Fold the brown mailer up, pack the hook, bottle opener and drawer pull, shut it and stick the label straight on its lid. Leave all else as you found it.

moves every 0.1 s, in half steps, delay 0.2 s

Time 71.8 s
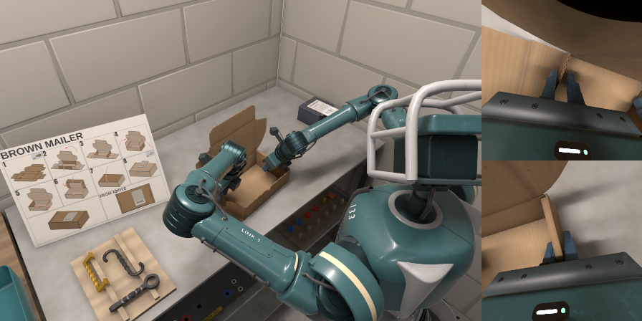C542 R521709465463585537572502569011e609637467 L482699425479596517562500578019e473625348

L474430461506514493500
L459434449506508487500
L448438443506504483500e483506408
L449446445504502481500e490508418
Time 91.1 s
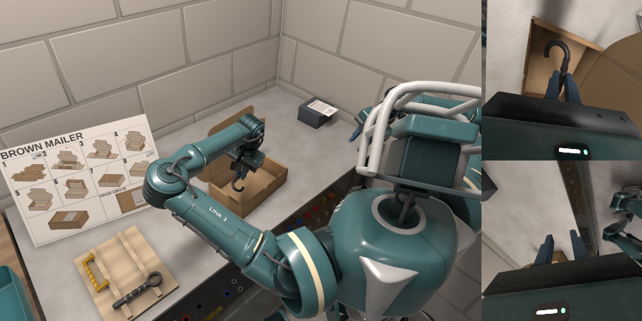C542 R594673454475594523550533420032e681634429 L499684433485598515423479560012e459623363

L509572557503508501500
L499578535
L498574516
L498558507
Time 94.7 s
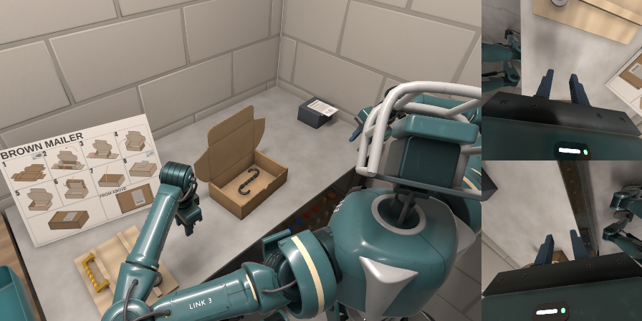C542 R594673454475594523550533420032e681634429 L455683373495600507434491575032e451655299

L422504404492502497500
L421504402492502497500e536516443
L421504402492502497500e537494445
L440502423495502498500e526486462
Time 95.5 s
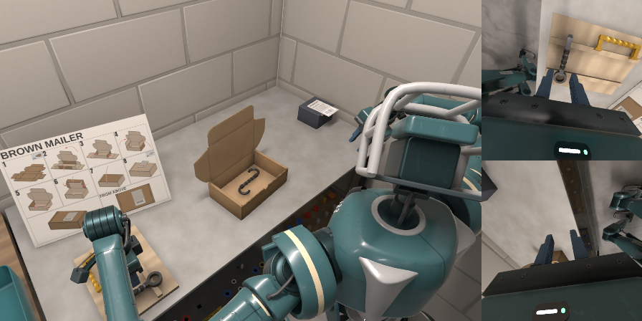C542 R594673454475594523550533420032e681634429 L432684343500600501436499577032e462662282

L496520501
L493554503e511486485
L492574501e515476479
L493574498e514480482
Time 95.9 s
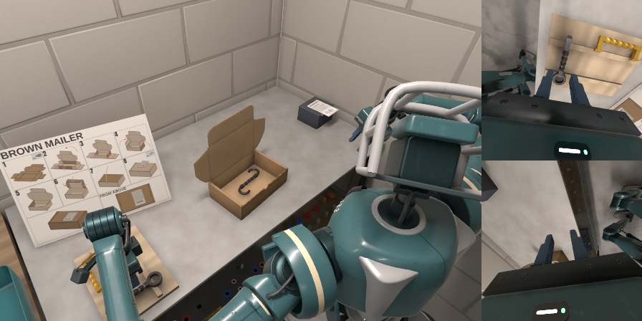C542 R594673454475594523550533420032e681634429 L431687343500600500436500577032e462661281

L496564500e509494490
L498554501
L500538500
hold
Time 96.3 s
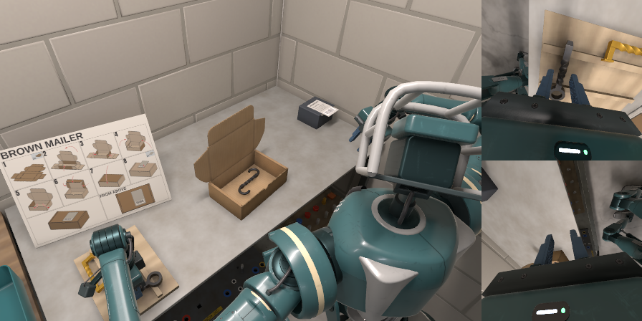C542 R594673454475594523550533420032e681634429 L430702343500600500436500577032e465658278

L502504499
hold
L500500500500498500468
hold
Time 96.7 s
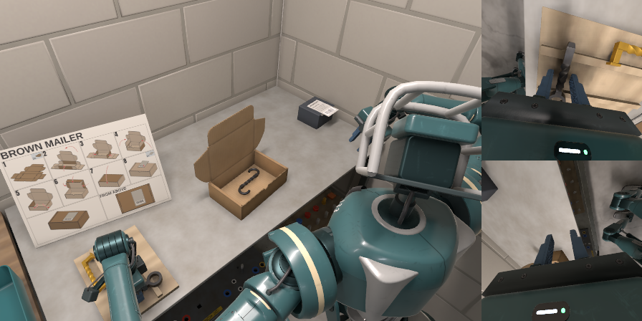C542 R594673454475594523550533420032e681634429 L430705343500600500436500577032e466658277

L500500500500500500500
L500500500
hold
hold
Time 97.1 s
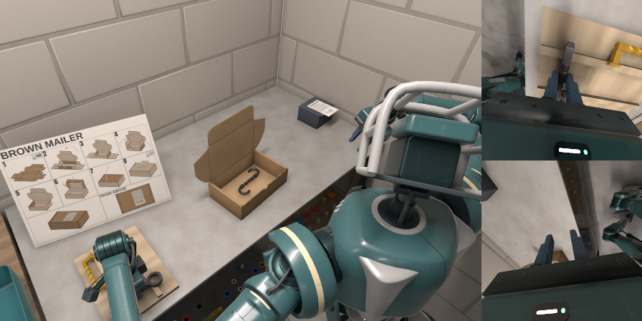C542 R594673454475594523550533420032e681634429 L430705343500600500435500576015e466658277

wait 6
L503472497
L509448496
L525440514
L542450535
L558466561499498498500
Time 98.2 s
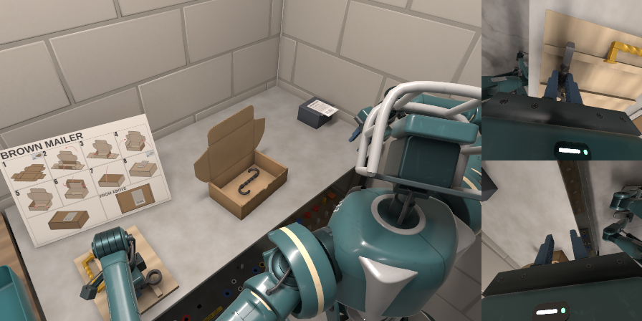C542 R594673454475594523550533420032e681634429 L432699343500600500435500576015e465657277

L571480578e462494547
L578488585499498498500e457492560
L576490586500498500500
L576488586500496500500
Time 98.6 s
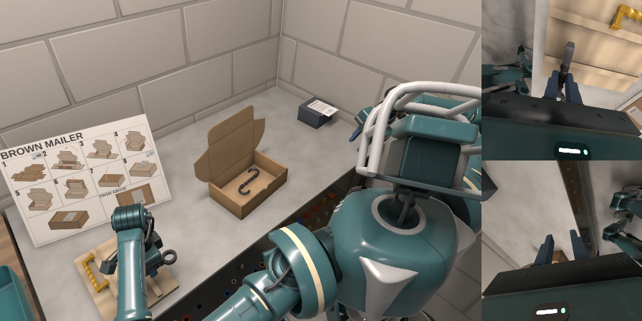C542 R594673454475594523550533420032e681634429 L442692354500600500435500576015e460656283

L576488586
L576490586501498497500
L576490584501498497500
L576488584e477474606
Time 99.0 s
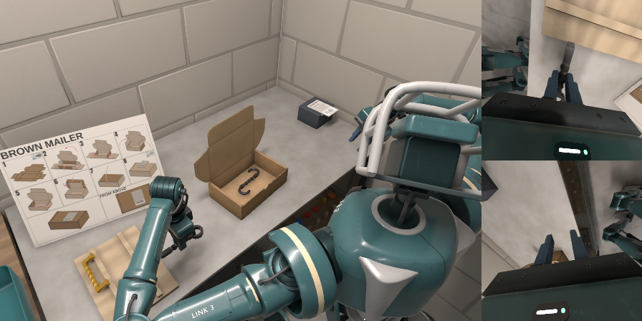C542 R594673454475594523550533420032e681634429 L458690372499600499433500574015e451653300

L576488586500498500500
L576488586500496500500
L576490584
L574490585502498499500
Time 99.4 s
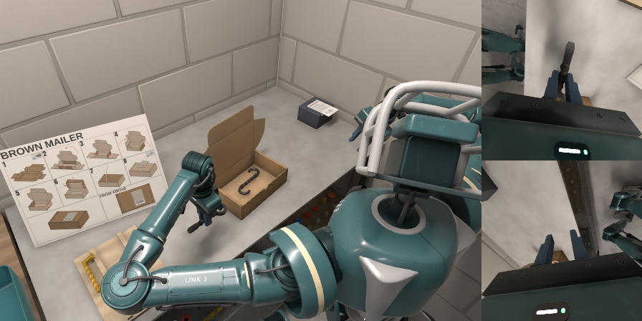C542 R594673454475594523550533420032e681634429 L474688391500600500432500573015e445648323

L574490585500498500500e523478613
L574488585500496500500e532478610
L576488586e541478606
L576490586502498499500e547482600
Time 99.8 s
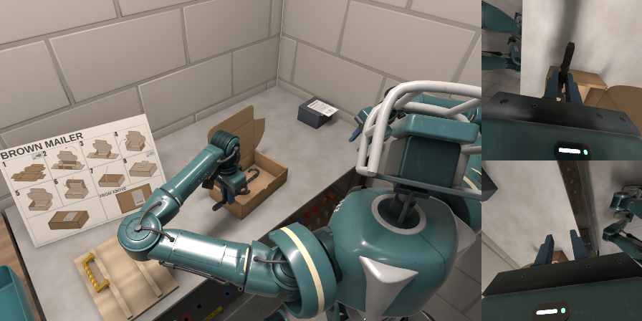C542 R594673454475594523550533420032e681634429 L490686409500600499431500572015e448644349

L571494584e553486593
L559516574502498499500
L545544562
L530564544
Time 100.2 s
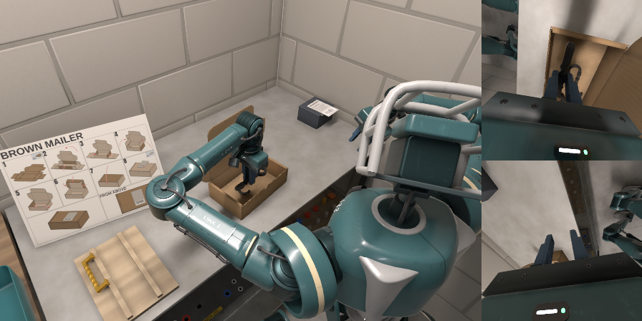C542 R594673454475594523550533420032e681634429 L506684427500600499429501571015e458640371

L516572530
L504574516
L498568505
L498552501
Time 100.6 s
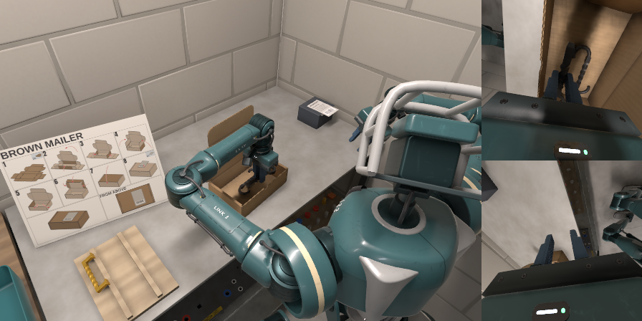C542 R594673454475594523550533420032e681634429 L514696438500600500429501570015e464645381

L497534499
L499518498
hold
L500500500
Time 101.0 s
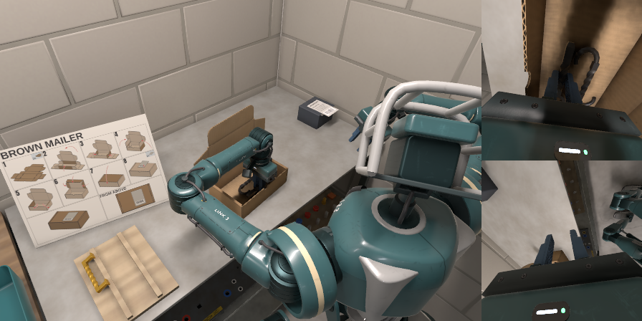C542 R594673454475594523550533420032e681634429 L514708438501600500429500570015e464651381

hold
L500498500500500500513
hold
L500500500
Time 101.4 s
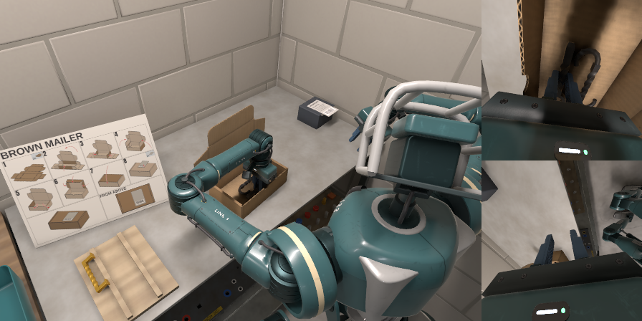C542 R594673454475594523550533420032e681634429 L514709438501600500429500570015e464651381

hold
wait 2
L500496500
L501470497
L502442495
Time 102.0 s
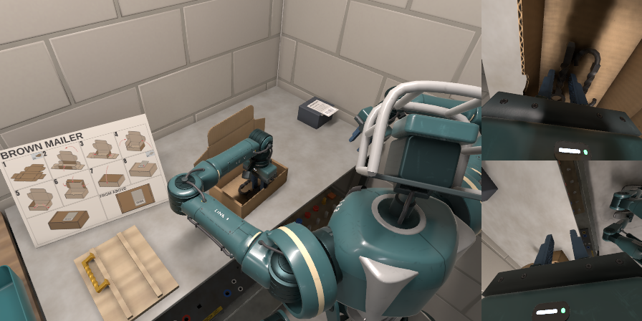C542 R594673454475594523550533420032e681634429 L514709438501600500429500570028e464651381

L498422488
L489416478500500500504
L475414464500506500500
L460422451503512501500
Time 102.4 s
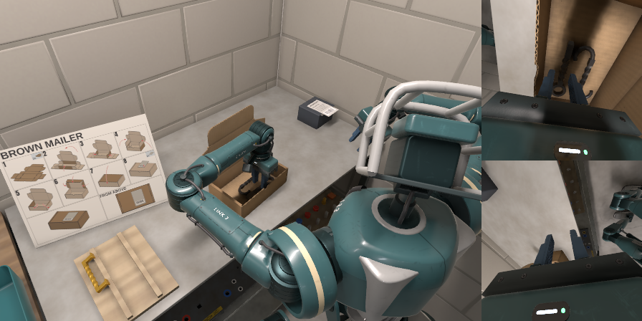C542 R594673454475594523550533420032e681634429 L514699437500600500429500570028e464646380

L437448437506528500500e448482417
L419476424511542500500e438502391
L410494417511550500500e441516375
L408498418513552499500
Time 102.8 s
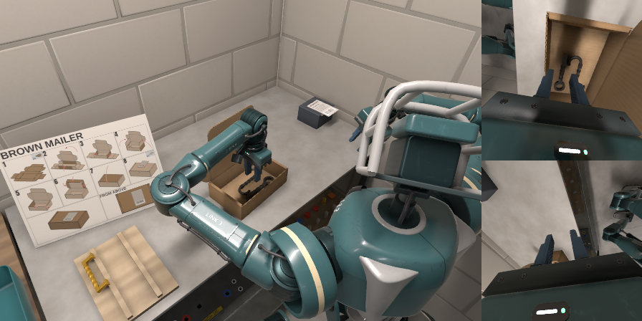C542 R594673454475594523550533420032e681634429 L505683427500600503436498577032e457640369

L408500418513554499500
L406502419513554499500
L406502419511554500500
L408500418513552501500
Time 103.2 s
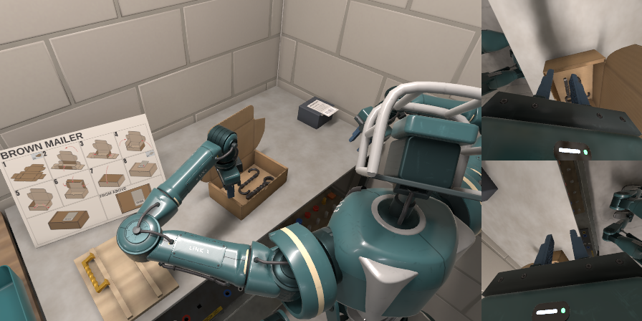C542 R594673454475594523550533420032e681634429 L486682410503599512469490594032e446645340

L406500419513552501500
L405502421511550502500
L402502429510544503500
L400506436509540501500
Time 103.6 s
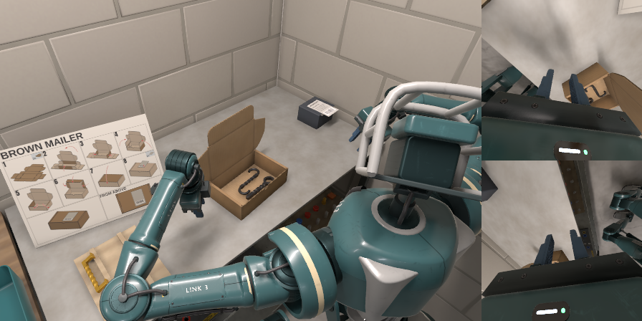C542 R594673454475594523550533420032e681634429 L466682392509598519506481598032e447651311

L398508443509534501500
L397508446507530502500
L394508449505528502500
L394510449505526502500
